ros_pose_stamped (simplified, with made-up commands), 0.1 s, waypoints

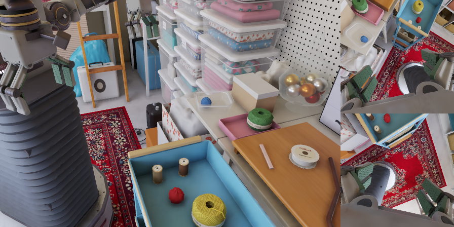R 474 -194 345, 0 1 -100, 0 -100 -1, 112. L 433 306 321, 31 -25 -92, -3 -97 25, 112. Camera 912 -509 620, -35 75 -56, 91 42 0
right_pose: {position: {x: 0.4743, y: -0.1937, z: 0.3448}, orientation: {x: -1.000, y: 0.000, z: 0.000, w: 0.003}}
right_gripper: {position: 0.1119}
left_pose: {position: {x: 0.4332, y: 0.3056, z: 0.3207}, orientation: {x: 0.979, y: 0.004, z: 0.156, w: 0.128}}
left_gripper: {position: 0.1120}

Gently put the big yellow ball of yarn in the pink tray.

right_pose: {position: {x: 0.4717, y: -0.2020, z: 0.3442}, orientation: {x: -1.000, y: 0.000, z: 0.001, w: 0.000}}
left_pose: {position: {x: 0.4345, y: 0.3056, z: 0.3140}, orientation: {x: 0.974, y: 0.004, z: 0.176, w: 0.142}}
